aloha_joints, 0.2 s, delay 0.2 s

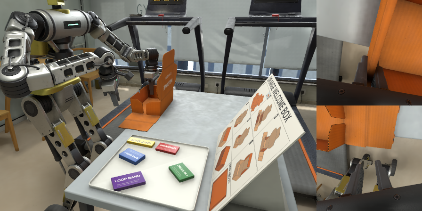R joints 47 48 -58 116 76 -83 41, 376 -127 870, -2 35 -94, 29 -89 -34, 24. L joints 30 40 -41 105 49 -100 42, 406 226 799, 1 0 -100, 1 -100 0, 9. Torso joints 410. Base. Camera 836 -936 1219, -30 88 -38, 95 32 -1
[0.519, 0.699, -0.711, 1.838, 0.853, -1.751, 0.729, 0.08, 0.820, 0.834, -1.008, 2.020, 1.329, -1.445, 0.715, 0.22, 0.410, 0.000, 0.000, 0.000]

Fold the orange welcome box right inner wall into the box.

[0.519, 0.694, -0.715, 1.827, 0.859, -1.751, 0.723, 0.00, 0.699, 0.972, -0.931, 2.095, 1.361, -1.316, 0.924, 0.22, 0.410, 0.000, 0.000, 0.000]
